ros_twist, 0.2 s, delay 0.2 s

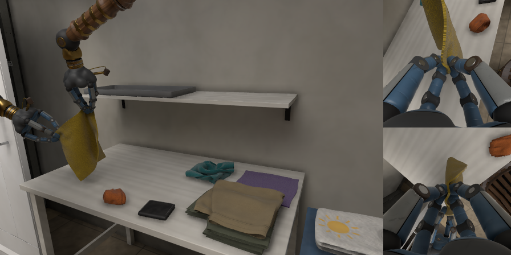R 597 68 364, 26 9 -96, -96 9 -25, 2, tips 0 -10 179, 12 3 180, 2 11 183, -13 -4 181. L 522 208 245, 45 -69 -57, -65 -69 32, 1, tips 0 12 180, 13 -3 180, 1 -9 183, -12 3 181. Base. Camera -153 -836 545, 85 46 -25, 47 -88 -3

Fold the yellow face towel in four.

right_twist: {linear: {x: -0.012, y: -0.017, z: -0.043}, angular: {x: 0.03, y: -0.04, z: -0.19}}
right_gripper: {position: 0.000}
right_thumb: {thumb_x: 0.000, thumb_y: 0.000, thumb_z: 0.000}
right_index: {index_x: 0.000, index_y: 0.000, index_z: 0.000}
right_middle: {middle_x: 0.000, middle_y: 0.000, middle_z: 0.000}
right_ring: {ring_x: 0.000, ring_y: 0.000, ring_z: 0.000}
left_twist: {linear: {x: -0.009, y: 0.019, z: 0.013}, angular: {x: 0.34, y: 0.12, z: 0.11}}
left_gripper: {position: 0.000}
left_thumb: {thumb_x: 0.000, thumb_y: 0.000, thumb_z: 0.000}
left_index: {index_x: 0.000, index_y: 0.000, index_z: 0.000}
left_middle: {middle_x: 0.000, middle_y: 0.000, middle_z: 0.000}
left_ring: {ring_x: 0.000, ring_y: 0.000, ring_z: 0.000}
cmd_vel: {linear: {x: 0.000, y: 0.000}, angular: {z: 0.00}}
